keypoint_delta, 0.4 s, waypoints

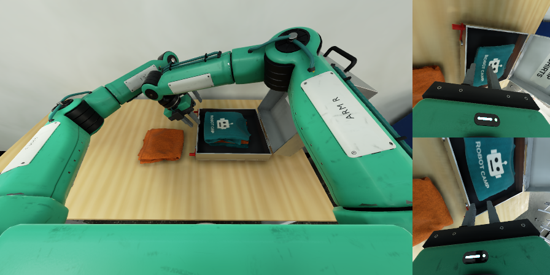R -51 412 423, 54 84 5, 84 -53 -4, 27. L -46 415 579, 53 84 -9, 84 -53 -3, 27. Base. Head 0 50. Camera 578, 0 77 64, 100 0 0

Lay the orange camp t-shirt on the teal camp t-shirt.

R499457485447515504464529503 L497455491464530504446516504 B500500500
